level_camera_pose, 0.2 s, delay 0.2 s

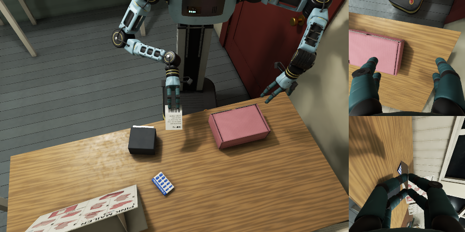R 2 959 605, 4 38 -92, 2 -92 -38, 0, tips 19 -4 131, 19 8 131, -19 8 131, -19 -4 130. L 473 946 664, -12 99 -6, 90 14 42, 112, tips 19 66 131, 19 -66 131, -19 -66 131, -19 66 131. Base. Camera 1140, 0 87 50, 100 0 0
R500740401504538408502408462000t500500500i500500500m500500500r500500500 L618737416488599494590514542112t500500500i500500500m500500500r500500500 B500500500

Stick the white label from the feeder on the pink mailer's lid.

R535740403514540409506408461000t500509496i500486493m500488494r500510495 Lt500499500
